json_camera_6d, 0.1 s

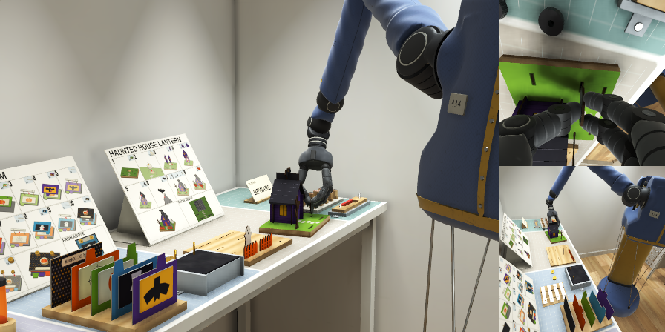R 199 108 2353, -11 94 -34, 95 1 -30, 0, tips 0 -11 176, 15 10 177, -15 9 178. Base. Camera 551, 0 -99 -17
{"arm": {"position": [0.199, 0.108, 2.353], "rotation": [0.280, 0.354, 0.892, 0.953, 0.008, -0.302], "gripper": 0.000, "thumb": [0.000, -0.011, 0.176], "index": [0.015, 0.010, 0.177], "middle": [-0.015, 0.009, 0.178]}, "base": [0.000, 0.000, 0.000]}

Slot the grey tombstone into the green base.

{"arm": {"position": [0.199, 0.112, 2.353], "rotation": [0.275, 0.350, 0.895, 0.954, 0.015, -0.299], "gripper": 0.000, "thumb": [0.000, 0.001, 0.171], "index": [0.015, 0.003, 0.174], "middle": [-0.015, 0.000, 0.174]}, "base": [0.000, 0.000, 0.000]}
